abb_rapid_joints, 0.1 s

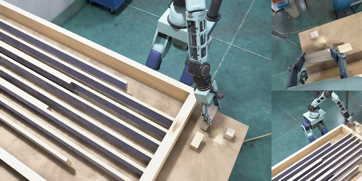R joints -20 39 16 116 51 16 77, 399 365 113, 3 45 -89, 100 -5 1, 91. Torso joints 341. Camera 1056 359 1146, -47 -30 -83, -52 85 -2
MoveAbsJ [-20.2,38.6,15.8,116.2,50.5,15.9,76.6], vmax, fine, tool0;
g_MoveTo 90.9;
Set_torso [341.2];

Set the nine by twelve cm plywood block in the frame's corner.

MoveAbsJ [-21.0,31.5,15.5,119.7,53.9,15.2,81.7], vmax, fine, tool0;
g_MoveTo 77.6;
